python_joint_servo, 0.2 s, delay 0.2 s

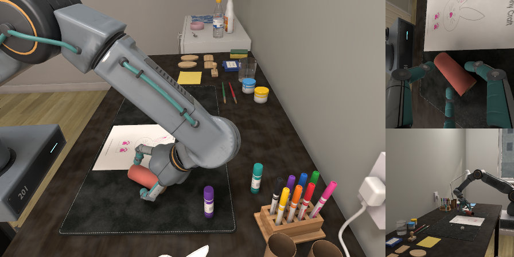R joints 13 57 77 -20 108 -20, 499 -37 47, -58 40 -70, 58 -40 -71, 67, tips 0 -42 147, 36 21 147, -36 21 147. Torso joints 419. Camera 616 -456 480, -1 81 -58, 100 -2 -5
arm.servo_j([0.233, 0.998, 1.341, -0.343, 1.890, -0.341])
arm.gripper.move(0.067)
arm.move_thumb(0.000, -0.042, 0.147)
arm.move_index(0.036, 0.021, 0.147)
arm.move_middle(-0.036, 0.021, 0.147)
torso.move(0.419)

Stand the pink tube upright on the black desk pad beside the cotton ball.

arm.servo_j([0.231, 1.001, 1.361, -0.325, 1.855, -0.329])
arm.gripper.move(0.065)
arm.move_thumb(0.000, -0.039, 0.147)
arm.move_index(0.034, 0.020, 0.147)
arm.move_middle(-0.034, 0.020, 0.147)
